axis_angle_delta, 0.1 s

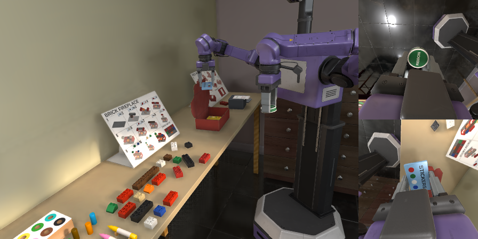R 454 -241 313, 0 0 -100, 86 -50 0, 55. L 455 240 313, 0 0 -100, -87 -50 0, 53. Base. Camera 1061 929 624, -32 -88 -36, -92 38 -10

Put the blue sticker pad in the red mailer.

right position: 0.0 0.0 0.0; gripper: 5.2
left position: 0.0 -0.1 0.0; gripper: 5.1
base: 0.0 0.0 -6.7
